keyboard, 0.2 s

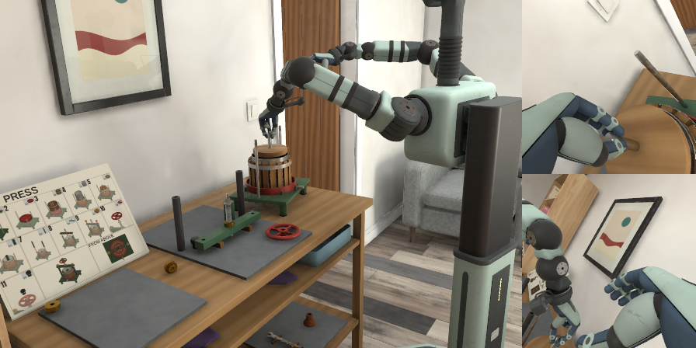R 177 179 1768, -46 74 -49, -82 -57 -9, 60, tips 12 3 105, 17 75 105, 4 75 106, -10 76 102. L 16 383 1698, 0 100 2, 62 1 -78, 4, tips 12 -29 104, 19 -43 105, 4 -49 105, -8 -36 46. Base. Camera 643, -1 30 95, 100 5 0

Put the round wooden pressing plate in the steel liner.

L> f6 x4
